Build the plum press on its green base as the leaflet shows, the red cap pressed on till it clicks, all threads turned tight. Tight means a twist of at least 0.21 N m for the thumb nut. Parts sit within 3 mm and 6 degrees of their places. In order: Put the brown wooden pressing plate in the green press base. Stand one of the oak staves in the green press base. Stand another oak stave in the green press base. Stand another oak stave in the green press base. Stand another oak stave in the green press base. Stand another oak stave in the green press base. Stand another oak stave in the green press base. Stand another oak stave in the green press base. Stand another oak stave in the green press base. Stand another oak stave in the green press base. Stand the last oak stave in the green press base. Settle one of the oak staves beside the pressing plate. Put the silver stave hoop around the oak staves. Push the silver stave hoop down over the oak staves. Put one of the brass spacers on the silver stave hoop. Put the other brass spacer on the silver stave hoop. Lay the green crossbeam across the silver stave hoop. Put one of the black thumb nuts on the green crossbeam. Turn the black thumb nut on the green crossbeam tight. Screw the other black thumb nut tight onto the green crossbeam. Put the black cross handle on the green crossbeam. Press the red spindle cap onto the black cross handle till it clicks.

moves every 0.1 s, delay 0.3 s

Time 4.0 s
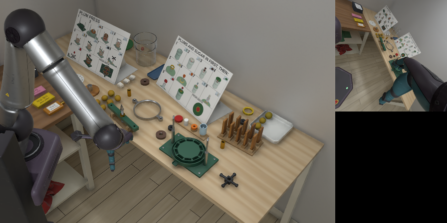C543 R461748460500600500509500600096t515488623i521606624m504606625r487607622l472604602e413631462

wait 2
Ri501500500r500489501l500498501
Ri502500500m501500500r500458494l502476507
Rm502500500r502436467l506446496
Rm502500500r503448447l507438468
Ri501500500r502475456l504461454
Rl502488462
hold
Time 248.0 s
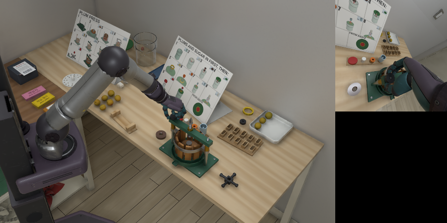C543 R511801561500600500599500514026t515526624i524567625m506567625r490540566l479539559e460683500

R499499499501510500500l501501498
R499500499500514500500t502528489r500500497l500501498
R499500499500516500500r500501497l500500498
R499500499500517500500
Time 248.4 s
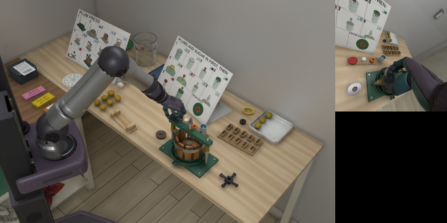C543 R511801561499600500599501514024t516527624i524566625m506566625r490540562l479540556e460683500

R499500499500517500500t505528490m500484494r500501497l500501498
R499500499500517500500
R499500498500517500500
R499500498500518500500t508528489r500501499l500501499
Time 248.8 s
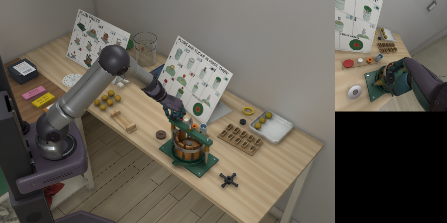C543 R511801562500600501600500496023t512528624i524565625m506567625r490541559l479540553e461685504

R499500498500518500500
R499500498500518500500t511528489r500501499
R498500498500518501500
R499500497500518501500t514528490m498483493r500501499
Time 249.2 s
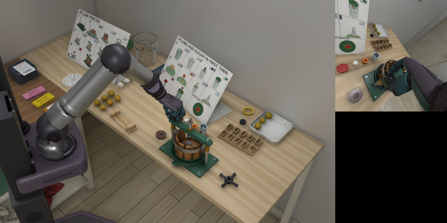C543 R511801562500600501598500480023t510528623i525564625m507567625r490541557l478542552e461686507

R499500497500518501500
R499500497500518501500
R498500497500519500500t516528490
R498500496500519500500
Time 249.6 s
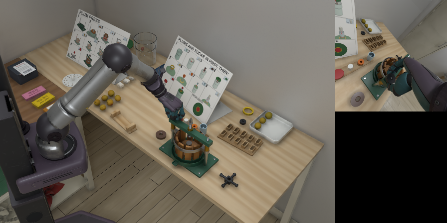C543 R511801562500600501592500461022t509528623i525563625m507568625r490542556l478542551e462688511

R498500496500519500500
R498500496500519501500t517528489i496486495
R498500496499518501500
R498500497499514501500t519529489
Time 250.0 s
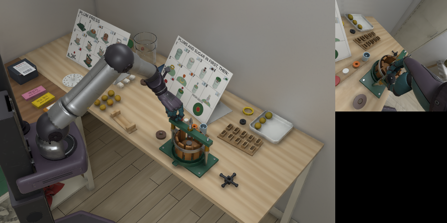C543 R511801562501600501583500445022t509528623i525563625m506568625r490543556l478542551e463690514

hold
hold
Rt509527489m499481492
Rt492519492i497489496m500484494
